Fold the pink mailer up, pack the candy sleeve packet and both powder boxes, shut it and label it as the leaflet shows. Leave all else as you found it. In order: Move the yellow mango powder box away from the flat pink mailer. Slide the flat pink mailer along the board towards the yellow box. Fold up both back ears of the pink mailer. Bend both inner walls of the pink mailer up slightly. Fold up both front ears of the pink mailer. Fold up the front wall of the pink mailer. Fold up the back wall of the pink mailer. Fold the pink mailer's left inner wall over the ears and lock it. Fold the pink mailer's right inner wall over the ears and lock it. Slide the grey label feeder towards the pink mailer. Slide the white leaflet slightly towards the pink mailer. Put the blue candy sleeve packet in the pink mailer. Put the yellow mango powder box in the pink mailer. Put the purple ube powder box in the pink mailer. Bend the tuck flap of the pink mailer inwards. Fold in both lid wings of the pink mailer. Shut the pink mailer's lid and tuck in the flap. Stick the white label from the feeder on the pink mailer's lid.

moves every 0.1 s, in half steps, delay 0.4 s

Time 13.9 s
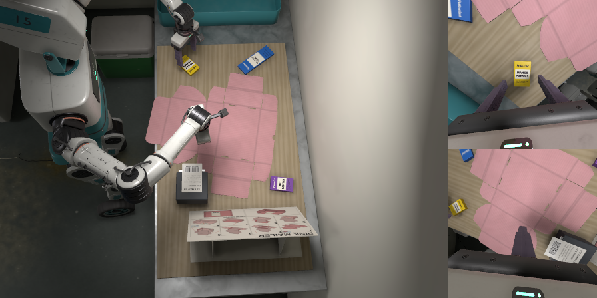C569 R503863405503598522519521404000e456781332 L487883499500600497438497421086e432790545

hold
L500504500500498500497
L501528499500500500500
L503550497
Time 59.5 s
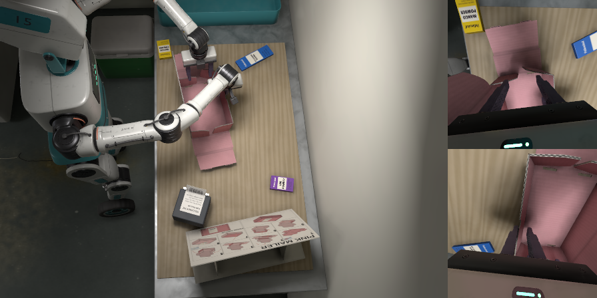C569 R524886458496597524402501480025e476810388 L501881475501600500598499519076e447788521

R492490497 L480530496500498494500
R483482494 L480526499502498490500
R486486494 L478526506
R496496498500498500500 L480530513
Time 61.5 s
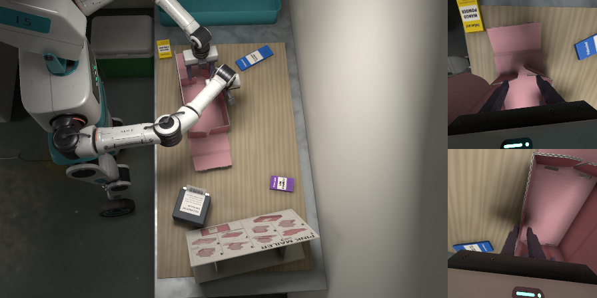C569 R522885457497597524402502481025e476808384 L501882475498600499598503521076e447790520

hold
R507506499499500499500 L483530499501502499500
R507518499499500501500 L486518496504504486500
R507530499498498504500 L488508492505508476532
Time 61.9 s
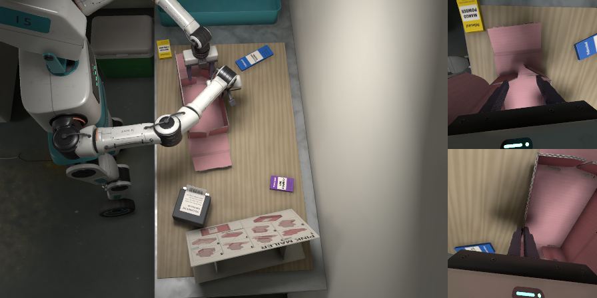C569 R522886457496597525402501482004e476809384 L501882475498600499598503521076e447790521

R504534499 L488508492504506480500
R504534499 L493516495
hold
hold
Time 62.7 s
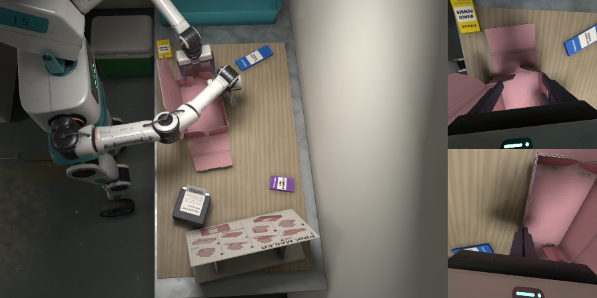C569 R522886457493597524402498483002e476811387 L501877474511599501598489517106e444783522

L514536504
L504530502
hold
hold
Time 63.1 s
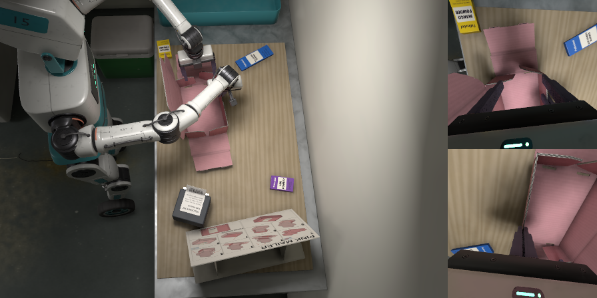C569 R522886457493597524401498483002e476811387 L502878474510600501598490517107e445784522

L499526501500500503500
L500528500500500506500
L500532500498500507500
L497534500498500507500
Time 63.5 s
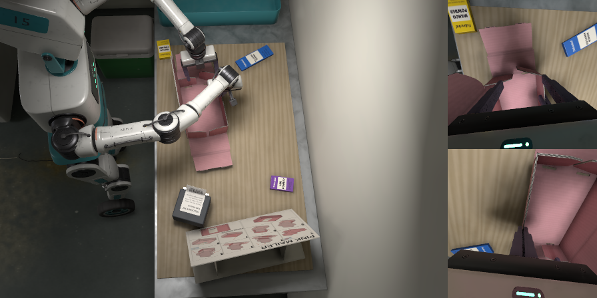C569 R522886457493597524402497483002e476811387 L504879474510599501598490517107e446786521

L494534500498500510500
R504532499 L492536500498500510500
R504518499
R506506500500498500522
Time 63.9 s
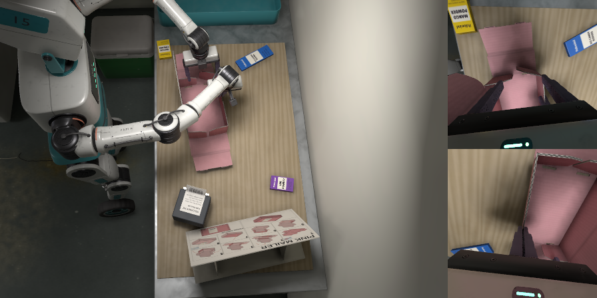C569 R522886457493597524402497483002e476811387 L505880475505600500598495517107e447788520

R506502500
L492536500
hold
L487536498
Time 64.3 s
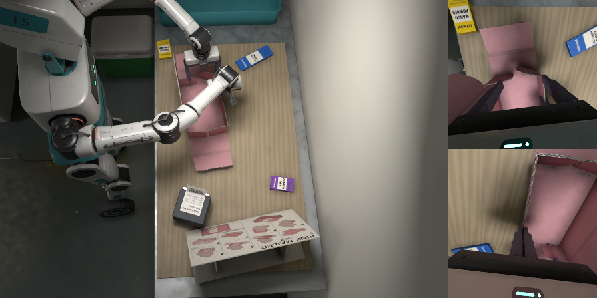C569 R522886457493597524401498483002e476811387 L505880475503600500598497517107e448790519

R504502499499500499500
hold
hold
R504502502
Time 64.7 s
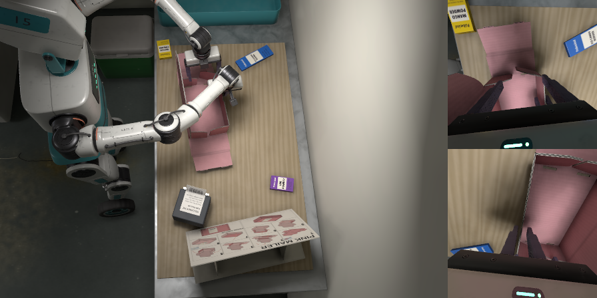C569 R523886457493597524402497482024e476811387 L506881475505600500598495517108e448789519

hold
R504480496501500499500 L482534498
R505438487502500496500 L479534498
R505430461500488492476
R498464423498468489500 L479534498
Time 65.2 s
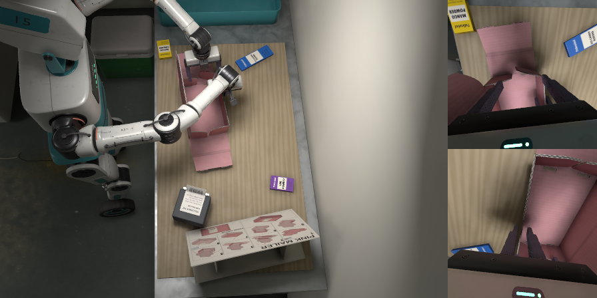C569 R523886457494597524402498482024e476811387 L506881475505600500598495517108e448789519

R495494399498452489500
R497502395496448490500
R495504396496448490500
R495504396496448490500
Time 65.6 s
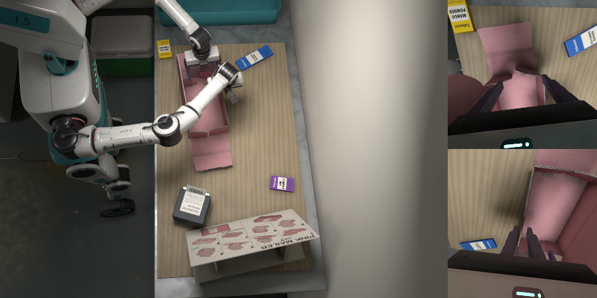C569 R523876453497597524402502479024e477804380 L506881475505600500598495517108e448789520

R495502394496448490500e478494422
R495504396496446490500
R495510399492444491500
R493518403488442492500
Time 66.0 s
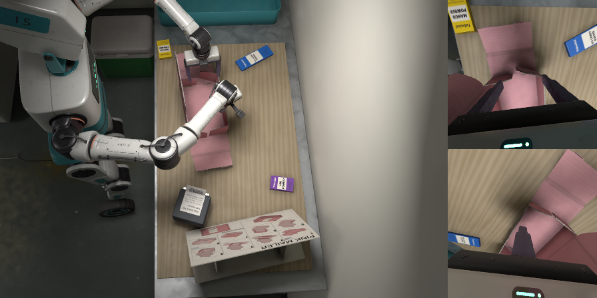C569 R522875431498598521417510445000e475802360 L505881475504600500598496517108e448789520

R493524406488442492500
R493526406488442492500
R493526406486440494500
R495524408486440494500
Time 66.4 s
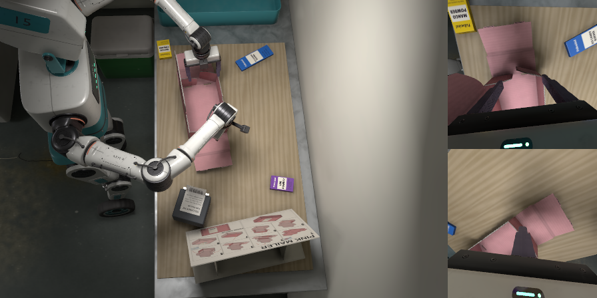C569 R521875408498599517447513416000e470802343 L505881475504600500598496517108e448789520

R497532422487450495500
R498546445492466497500
R501560472496480498500e496516493
R503570489e501516501
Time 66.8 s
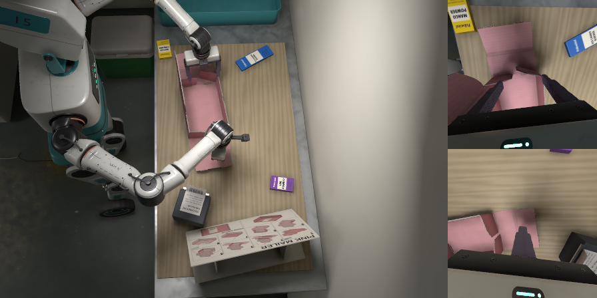C569 R519880387499600507489507401000e464804333 L505881475504600500598496517108e448789520

R504556499 Le507514493
R503528500
hold
R501502501
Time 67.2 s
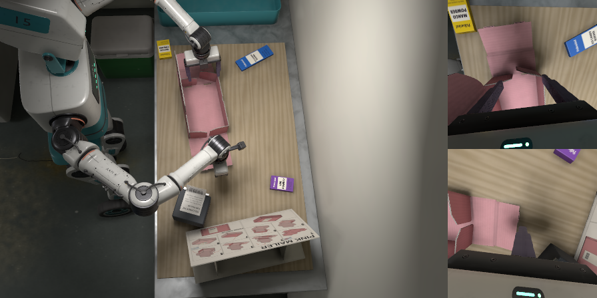C569 R518890374501600501517501402000e460807327 L505881475504600500598496517108e448789520

hold
R499500501 L479534498
R493498504500502503500 L475534496
R491498505498502504500 L473534497
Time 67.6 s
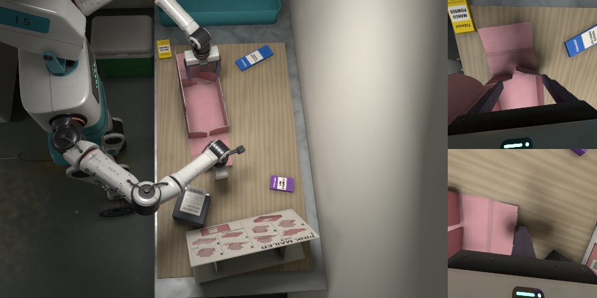C569 R518897374501600501518500402000e461809328 L505881475504600500598496517108e448788519

hold
hold
L479536498
hold
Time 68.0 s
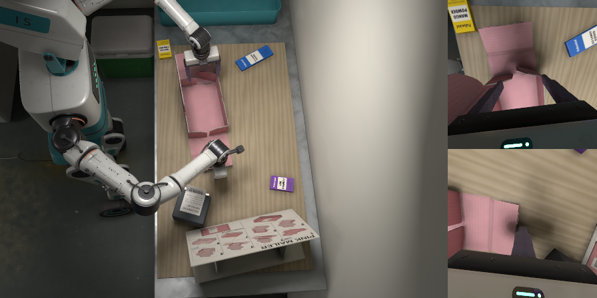C569 R517897374500600500517500401000e461809328 L505880475504600500598496518107e447788519

hold
hold
hold
hold
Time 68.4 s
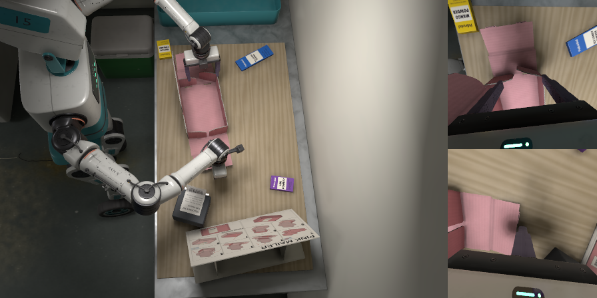C569 R517896374500600500517500401000e461808329 L504880474503600500598497518107e447788519

R501502510
R499496520 L482536498
R500478524501500501500
R503458527504500502500
R503450533508500500500
R502448538514500501500
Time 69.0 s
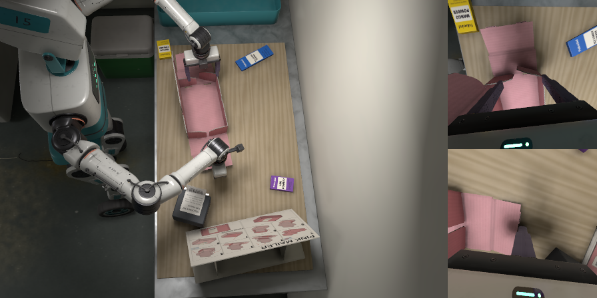C569 R517896376500600500517500401000e462808329 L504880474503600500598497518107e447788519

R498452542518500502500
R496456549525500504500
R494458556535500506500
R494464556539500508540
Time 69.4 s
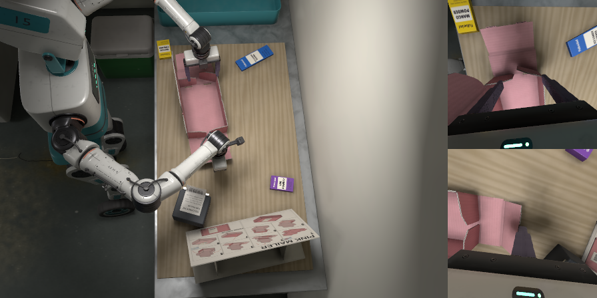C569 R516887381499600503517504401000e462806330 L504880474503600500598497518107e448788519

R497478535525500504540
R499494514510500502540
R501500504503500500540
R503502500500500500540
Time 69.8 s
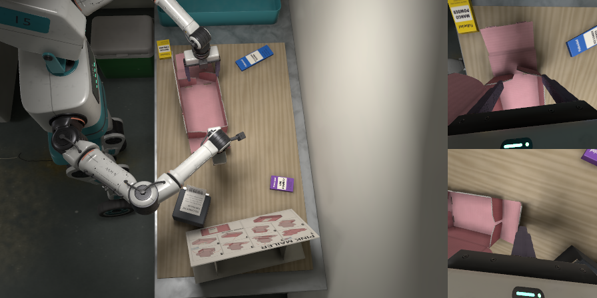C569 R515877392496597524516525404000e461805328 L504880474503600500598497518107e447788519

R503502500500500500540
R501502501500500500540
R503502503500500500540
R501504501500500500529
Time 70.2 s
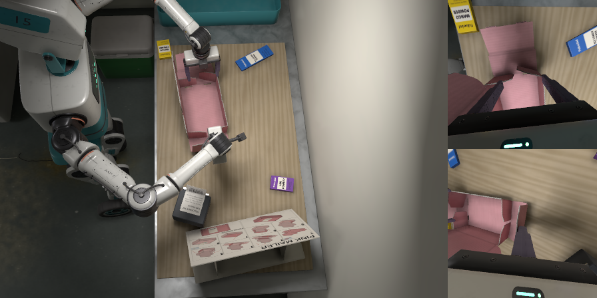C569 R514875395494595532516532407000e460806326 L504880474503600500598497518107e447788519

hold
hold
hold
R503504506501500501500
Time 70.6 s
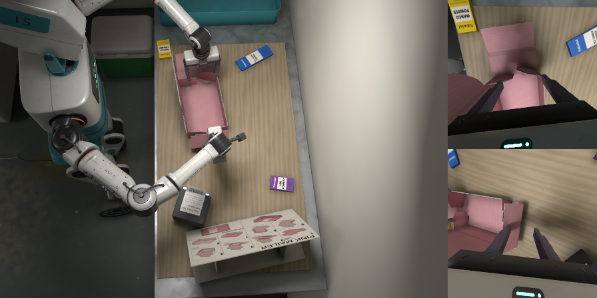C569 R514875395495595532516532407070e460806326 L504880474503600500598497518107e447788519

R499506528517500504500
R495510554532500506500
R491520562539500508500
R491526562541500506488
R493522563531502504500
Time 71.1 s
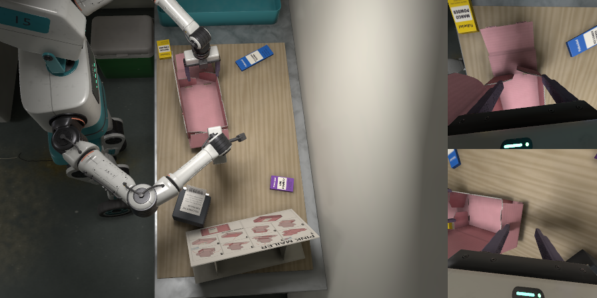C569 R514876396494594534516535408070e460807326 L504880474503600500598497518107e447788519

R491516565517500504482
R493514561501500501500
R495514548487500498494
R496516528466500496500
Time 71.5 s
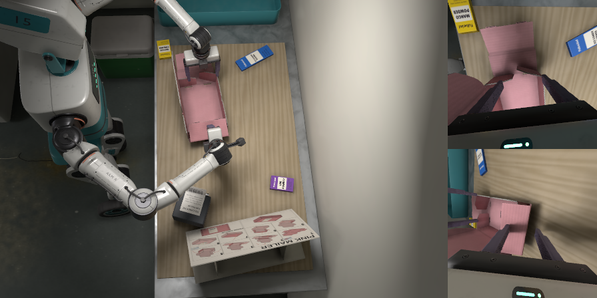C569 R512879408490580559513560421070e459814325 L504880474503600500598497518107e447788519

R499520511451500493493e538448557 Le504516502
R500524508444500492500
R498526507444500492497
R499530501448504493500
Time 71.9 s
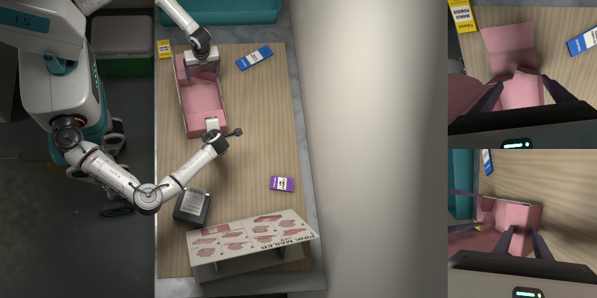C569 R510881419491582557513558419047e462816329 L504880474503600500598497518107e448788519

R499532499452512495508
R498524491458528498500
R496512487463542501526
R494502487467554503500
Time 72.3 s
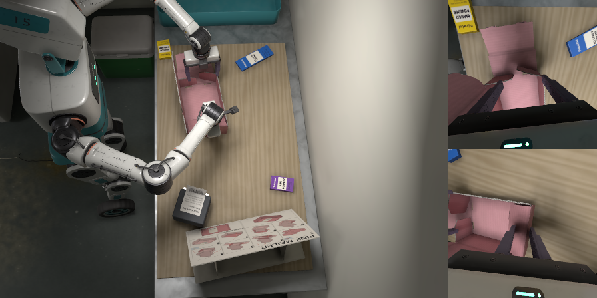C569 R510884419497598519515519403038e470805344 L504880474503600500598497518107e448789519

R489496488469560504540
R489492488470562506533
R489492488471562507530
R491490490474558510500
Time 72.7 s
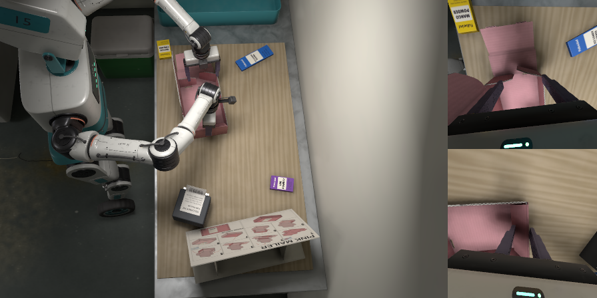C569 R509888418498599488493488401047e475800361 L504880474503600500598497518107e447789519

R492488494478556512500
R493488498483556510500
R498490504487554506500
R505498509493544501500
